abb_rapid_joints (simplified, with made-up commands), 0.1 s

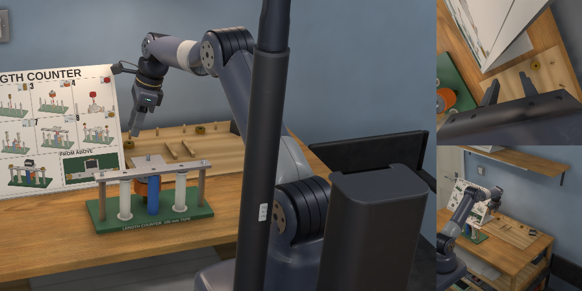R joints -10 60 43 15 72 -76, 687 162 971, 5 26 -96, 99 -15 2, 45. Torso joints 525. Base. Camera -951 588 1805, 82 -33 -46, -35 -94 6
MoveAbsJ [-9.6,59.9,42.5,14.9,72.3,-75.6], v10, fine, tool0;
g_MoveTo 45.4;
Set_torso [525.5];
Set_base [0.0,0.0,0.0];

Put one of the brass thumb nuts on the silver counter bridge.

MoveAbsJ [-8.6,64.4,36.9,15.6,68.4,-61.1], v300, fine, tool0;
Set_base [0.0,0.1,0.0];
